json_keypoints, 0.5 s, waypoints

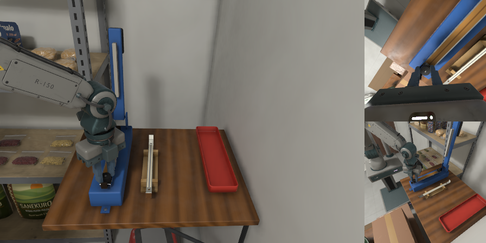R 511 203 89, -1 0 -100, 71 70 -1, 26. Base. Camera 636 -307 575, 12 84 -53, 99 -10 7
{"arm": {"points": [511.6, 203.0, 208.9, 494.6, 186.7, 89.0, 527.3, 218.8, 88.8]}, "base": [0.0, 0.0, 0.000]}

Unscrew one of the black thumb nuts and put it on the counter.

{"arm": {"points": [513.0, 202.7, 208.2, 483.1, 209.0, 88.2, 542.5, 196.0, 88.1]}, "base": [-0.2, 0.0, 0.000]}
